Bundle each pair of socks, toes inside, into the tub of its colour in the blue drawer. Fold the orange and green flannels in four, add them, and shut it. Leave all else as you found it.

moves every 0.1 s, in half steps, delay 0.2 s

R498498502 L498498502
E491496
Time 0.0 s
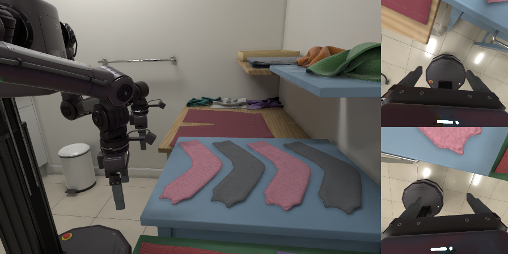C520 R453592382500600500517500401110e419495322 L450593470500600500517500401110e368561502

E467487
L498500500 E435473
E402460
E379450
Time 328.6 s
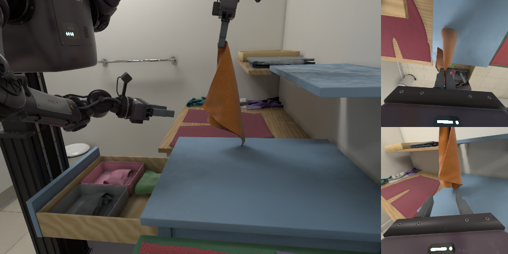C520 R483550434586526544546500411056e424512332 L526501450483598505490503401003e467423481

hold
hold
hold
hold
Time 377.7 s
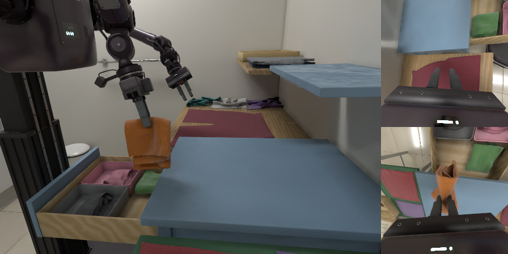C520 R469552403528594482499519598013e458444356 L498555506539579452414550511024e408471570

R466516498504490498500
R470520496504490498500
R471524492504490498500
R477528487504490496500
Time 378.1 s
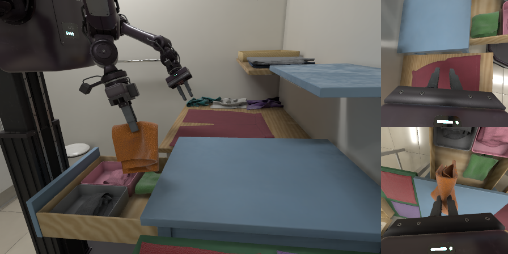C520 R461555403531594486492517598013e460447357 L497555507539579452414550511024e408471570

R479530485504488496500e499534482
R483532483504488496500e494534472
R487532481504490498500e490542461
R491524484502492498500e486538457
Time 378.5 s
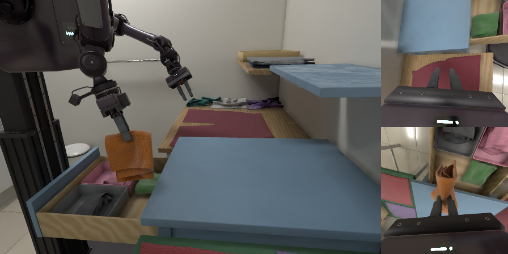C520 R456561401534594491484515598013e461453355 L497555506539579452414550511024e408471570

R495516490e488530469
R498508494e491516480
hold
hold
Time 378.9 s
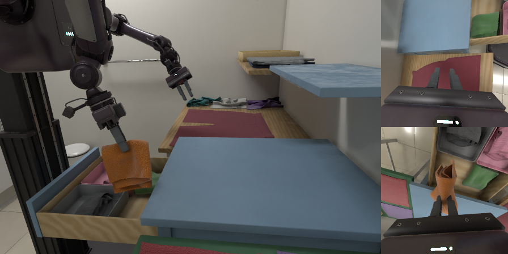C520 R454567398536593494479514597013e458461348 L497555506539579452414550512024e408471570

hold
hold
hold
hold
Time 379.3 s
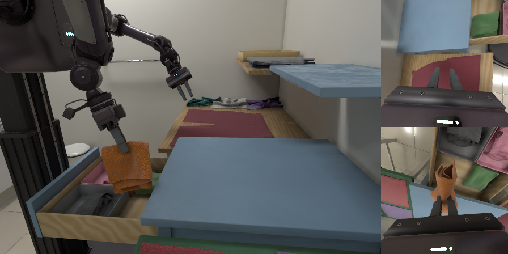C520 R454567398536593494479514597013e458461347 L497555507539579452414550511024e407471570

R496500496
hold
hold
R498498500
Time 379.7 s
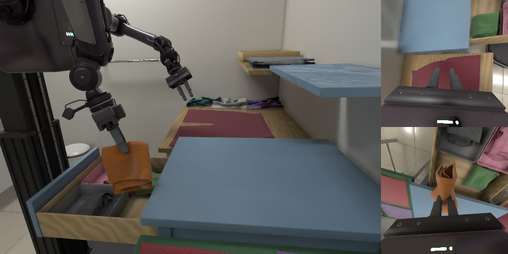C520 R454568398536593494480514597013e458461347 L498555506539579452414550511024e407471570

hold
hold
hold
hold
